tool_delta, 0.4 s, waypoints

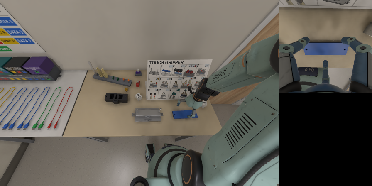R 326 611 257, 0 100 -1, 88 0 -47, 96, tips 0 -56 147, 48 28 147, -48 28 147. Base. Head 0 58. Camera 666, 0 85 53, 100 0 0

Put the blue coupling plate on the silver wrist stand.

R488508542500500500501t500500500i500500500m500500500
